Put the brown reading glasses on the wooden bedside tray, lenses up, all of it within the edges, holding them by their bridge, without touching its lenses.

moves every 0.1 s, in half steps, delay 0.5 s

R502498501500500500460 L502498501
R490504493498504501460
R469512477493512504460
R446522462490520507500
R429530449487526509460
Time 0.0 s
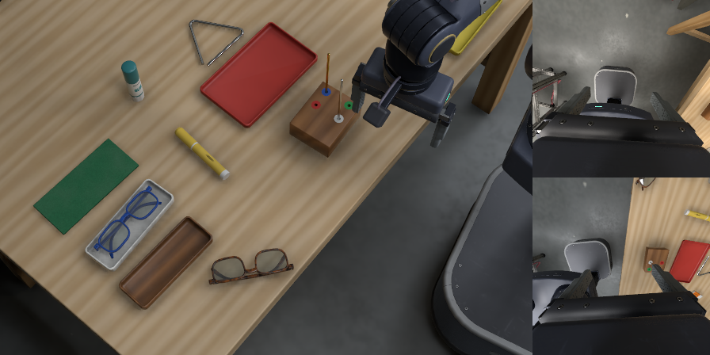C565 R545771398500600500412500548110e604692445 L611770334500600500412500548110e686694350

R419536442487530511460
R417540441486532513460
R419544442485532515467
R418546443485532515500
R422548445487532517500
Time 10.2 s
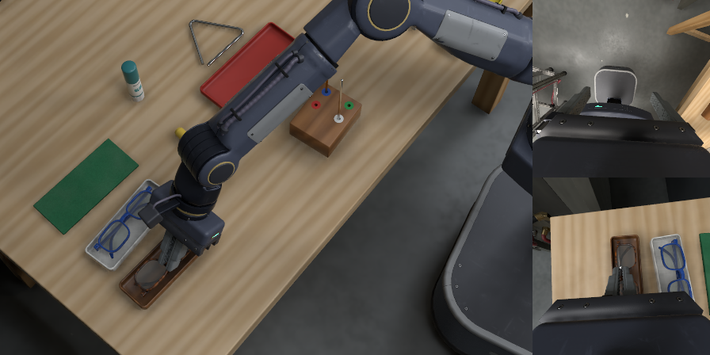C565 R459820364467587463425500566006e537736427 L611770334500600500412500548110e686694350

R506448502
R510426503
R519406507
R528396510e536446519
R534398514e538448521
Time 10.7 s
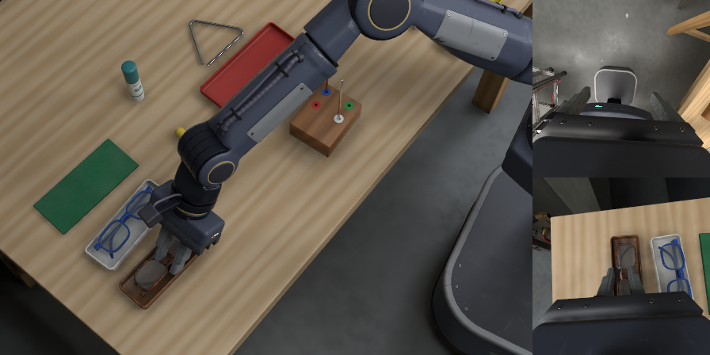C565 R459819364467587463425500566024e537736427 L611770334500600500412500548110e686694350

R535414514
R528446510
R515476504
hold
R502498501
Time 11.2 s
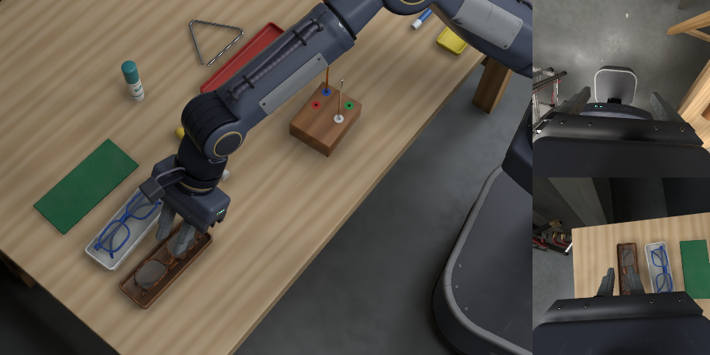C565 R463798365467587462425500566024e543725429 L611770334500600500412500548110e686694350

hold
hold
hold
hold
hold
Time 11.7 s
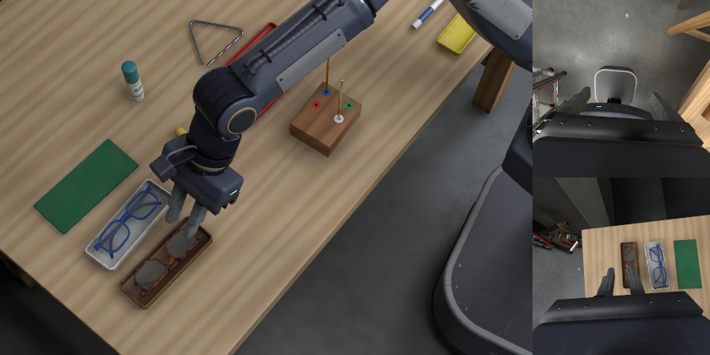C565 R467789367467587463425500566024e549718432 L611770334500600500412500548110e686694350

hold
hold
hold
hold
hold
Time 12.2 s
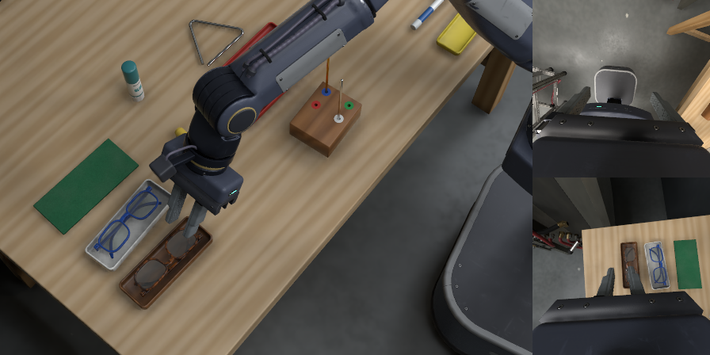C565 R467789367467587463425500566024e549718432 L611770334500600500412500548110e686694350

hold
hold
hold
hold
hold
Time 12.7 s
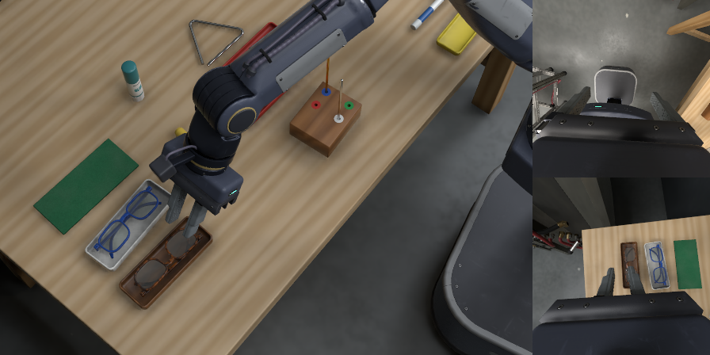C565 R467789367467587463425500566024e549718432 L611770334500600500412500548110e686694350

done
